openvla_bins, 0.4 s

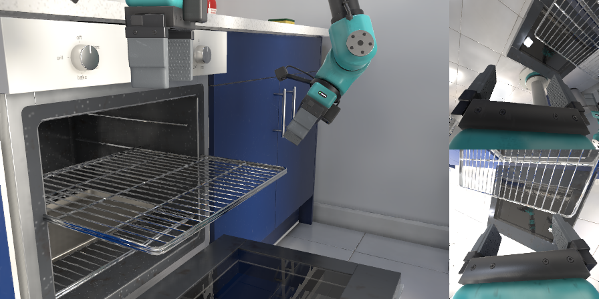R 147 -34 874, -58 81 -4, 7 10 99, 94. L -69 -88 484, 0 97 24, 16 -23 96, 94. Camera 435, 0 -97 -24

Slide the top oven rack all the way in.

137 177 104 167 116 168 255 128 128 128 128 128 128 255
